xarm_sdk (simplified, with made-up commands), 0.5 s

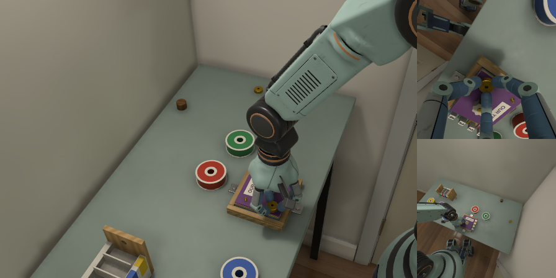R 242 -150 49, 0 0 -100, 96 -27 0, 19, tips 0 -17 146, 15 9 146, -15 9 146. Base. Camera 283 425 816, 9 -70 -70, -100 -5 -8
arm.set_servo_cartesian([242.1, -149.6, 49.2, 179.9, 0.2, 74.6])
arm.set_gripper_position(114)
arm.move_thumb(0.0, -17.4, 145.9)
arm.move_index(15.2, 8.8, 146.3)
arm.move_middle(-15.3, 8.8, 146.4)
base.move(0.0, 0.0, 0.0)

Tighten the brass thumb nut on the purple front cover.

arm.set_servo_cartesian([242.1, -149.8, 48.9, 180.0, 0.0, 12.7])
arm.set_gripper_position(27)
arm.move_thumb(0.0, -7.3, 141.2)
arm.move_index(1.1, 1.1, 138.6)
arm.move_middle(-0.6, 0.2, 138.4)
